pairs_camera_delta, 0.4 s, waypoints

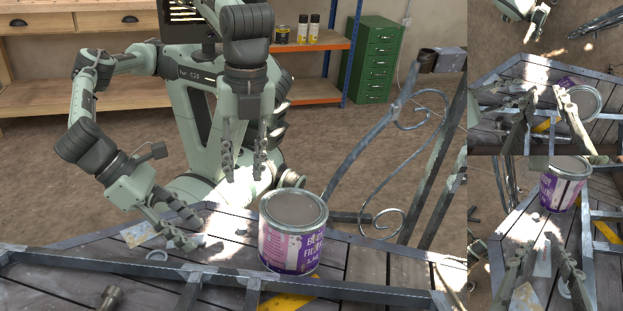R -81 136 689, 68 66 32, -10 53 -84, 48. L 17 24 654, 0 86 52, 99 -6 10, 34. Camera 505, 0 -85 -52

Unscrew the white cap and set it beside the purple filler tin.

R: position x=-23 y=-73 z=-9 rotation rx=-0.7 ry=+0.3 rz=-0.5 | L: position x=+0 y=+0 z=+0 rotation rx=+0.1 ry=-0.1 rz=+0.1
